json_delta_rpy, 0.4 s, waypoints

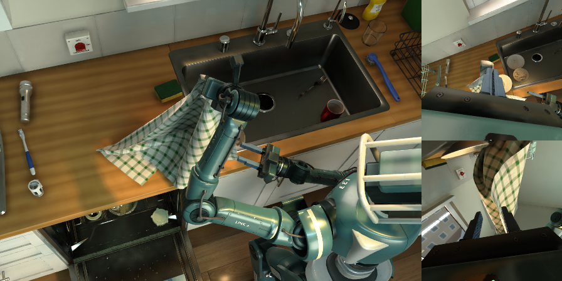R 363 259 1046, 53 82 21, -84 54 0, 43. L 435 374 1367, 76 0 -65, -34 -85 -41, 2. Camera -150 671 2241, 43 -24 -87, -33 -94 9

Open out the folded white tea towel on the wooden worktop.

{"right": {"position": {"x": 0.1, "y": 0.5, "z": 0.0}, "rotation": {"roll": -0.2, "pitch": -0.2, "yaw": 0.0}}, "left": {"position": {"x": -14.1, "y": -4.1, "z": 63.7}, "rotation": {"roll": -16.0, "pitch": -8.8, "yaw": 16.2}, "grip": 0.00}}
